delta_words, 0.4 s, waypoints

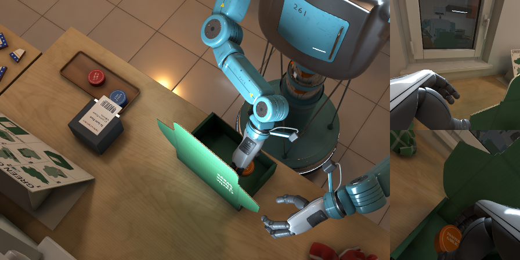R 110 1292 480, 2 100 3, -68 4 -73, 50, tips 15 13 124, 21 78 125, 4 78 126. L 163 1141 311, -58 71 41, 57 0 82, 44, tips 15 -18 124, 21 -77 126, 4 -76 125. Base. Camera 1382, -2 91 42, 100 2 0

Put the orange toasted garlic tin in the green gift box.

R down 62 near 2 tipaway 0 close 15t501517498i500490499m500494499 L right 0 open 1t500500500i500500500m500500500 B500500500
